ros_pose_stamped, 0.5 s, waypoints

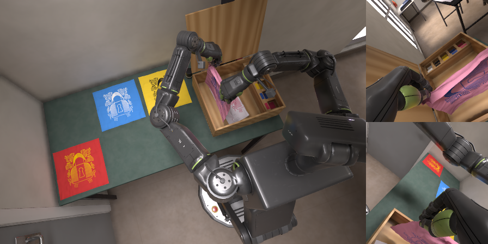R 350 46 317, 2 -1 -100, -3 100 -1, 0, tips 16 41 124, 22 49 125, 6 49 126, -12 47 122, -28 49 109. L 544 45 293, -1 0 -100, 1 100 0, 0, tips 15 -58 121, 22 -66 126, 3 -62 124, -13 -59 121, -27 -60 109. Base. Camera 31 329 1194, 32 -8 -95, -33 -94 -3
right_pose: {position: {x: 0.3498, y: 0.0463, z: 0.3169}, orientation: {x: -0.014, y: 1.000, z: -0.005, w: 0.008}}
right_gripper: {position: 0.0000}
right_thumb: {thumb_x: 0.0162, thumb_y: 0.0410, thumb_z: 0.1245}
right_index: {index_x: 0.0220, index_y: 0.0492, index_z: 0.1253}
right_middle: {middle_x: 0.0059, middle_y: 0.0486, middle_z: 0.1264}
right_ring: {ring_x: -0.0121, ring_y: 0.0471, ring_z: 0.1220}
right_little: {little_x: -0.0277, little_y: 0.0490, little_z: 0.1094}
left_pose: {position: {x: 0.5438, y: 0.0452, z: 0.2932}, orientation: {x: -0.003, y: -1.000, z: 0.002, w: 0.003}}
left_gripper: {position: 0.0000}
left_thumb: {thumb_x: 0.0149, thumb_y: -0.0576, thumb_z: 0.1209}
left_index: {index_x: 0.0223, index_y: -0.0664, index_z: 0.1262}
left_middle: {middle_x: 0.0031, middle_y: -0.0621, middle_z: 0.1243}
left_ring: {ring_x: -0.0129, ring_y: -0.0585, ring_z: 0.1211}
left_little: {little_x: -0.0275, little_y: -0.0603, little_z: 0.1091}
base: {forward: 0.0000, left: 0.0000, turn_left: 0.000}

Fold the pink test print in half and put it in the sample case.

right_pose: {position: {x: 0.3494, y: 0.0484, z: 0.2695}, orientation: {x: -0.014, y: 1.000, z: -0.002, w: 0.008}}
right_thumb: {thumb_x: 0.0200, thumb_y: 0.0751, thumb_z: 0.1060}
right_index: {index_x: 0.0185, index_y: 0.0294, index_z: 0.1150}
right_middle: {middle_x: 0.0055, middle_y: 0.0365, middle_z: 0.1198}
right_ring: {ring_x: -0.0121, ring_y: 0.0472, ring_z: 0.1220}
right_little: {little_x: -0.0280, little_y: 0.0490, little_z: 0.1093}
left_pose: {position: {x: 0.5438, y: 0.0463, z: 0.2450}, orientation: {x: -0.003, y: -1.000, z: 0.001, w: 0.003}}
left_thumb: {thumb_x: 0.0190, thumb_y: -0.0816, thumb_z: 0.1066}
left_index: {index_x: 0.0196, index_y: -0.0448, index_z: 0.1187}
left_middle: {middle_x: 0.0045, middle_y: -0.0554, middle_z: 0.1218}
left_ring: {ring_x: -0.0129, ring_y: -0.0591, ring_z: 0.1212}
left_little: {little_x: -0.0273, little_y: -0.0607, little_z: 0.1091}
base: {forward: -0.0001, left: 0.0001, turn_left: 0.000}
